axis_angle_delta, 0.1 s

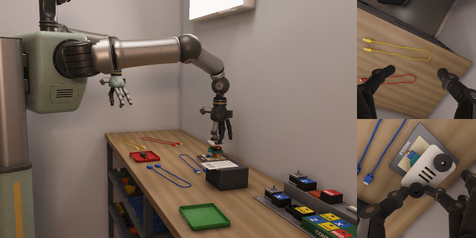R 658 -292 105, 1 0 -100, 94 33 1, 22, tips 0 -21 144, 23 77 145, 0 19 147, -23 79 145. L 501 301 211, 0 0 -100, -1 100 0, 70, tips 0 44 145, 23 -102 129, 0 -43 147, -23 -103 129. Base. Camera -401 -1272 431, 64 75 -16, 76 -64 2

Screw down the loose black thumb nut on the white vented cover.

right position: 0.0 0.0 0.0; rotation: 0.00 0.02 -1.00 3.1; gripper: 2.2; thumb: 0.0 -0.1 0.0; index: 0.0 0.1 0.0; middle: 0.0 -0.1 0.0; ring: 0.0 0.0 0.0
left position: 0.0 0.0 0.0; gripper: 7.0; thumb: 0.0 0.0 0.0; index: 0.0 0.0 0.0; middle: 0.0 0.0 0.0; ring: 0.0 0.0 0.0
base: 0.0 0.0 0.0
